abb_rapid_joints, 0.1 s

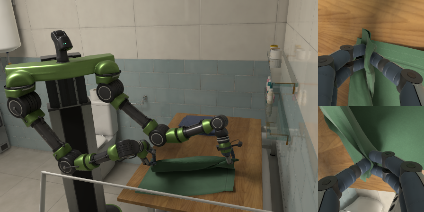R joints -48 30 87 64 -82 114, 371 347 119, -17 49 -85, 50 -71 -50, 0, tips 0 -9 144, 12 5 146, -12 5 146. L joints 46 44 72 17 -99 96, 536 724 106, -12 44 -89, 77 -53 -36, 1, tips 0 4 145, 12 -14 146, -12 -14 146. Torso joints 517. Base. Camera 1560 -72 909, -87 34 -35, 39 92 -5
T_ROB_R: MoveAbsJ [-48.3,30.1,86.9,63.5,-82.1,114.3], vmax, fine, tool0;
T_ROB_R: g_MoveTo 0.0;
T_ROB_R: Set_thumb [0.0,-8.6,144.4];
T_ROB_R: Set_index [11.5,5.5,146.5];
T_ROB_R: Set_middle [-11.5,5.1,145.9];
T_ROB_L: MoveAbsJ [46.0,44.0,72.1,17.3,-98.5,95.9], vmax, fine, tool0;
T_ROB_L: g_MoveTo 1.1;
T_ROB_L: Set_thumb [0.0,4.5,144.7];
T_ROB_L: Set_index [11.5,-13.9,146.0];
T_ROB_L: Set_middle [-11.5,-13.5,145.7];
Set_torso [517.4];
Set_base [0.0,0.0,0.0];

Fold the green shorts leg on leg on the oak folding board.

T_ROB_R: MoveAbsJ [-45.8,29.9,83.8,68.1,-84.0,109.5], vmax, fine, tool0;
T_ROB_R: Set_thumb [0.0,16.9,128.9];
T_ROB_R: Set_index [11.5,-15.9,134.9];
T_ROB_R: Set_middle [-11.5,-15.0,135.0];
T_ROB_L: MoveAbsJ [42.4,43.6,70.7,11.2,-97.1,95.1], vmax, fine, tool0;
T_ROB_L: g_MoveTo 0.0;
T_ROB_L: Set_thumb [0.0,-21.6,127.7];
T_ROB_L: Set_index [11.5,6.6,136.5];
T_ROB_L: Set_middle [-11.5,6.9,136.2];
Set_base [0.2,0.0,0.0];
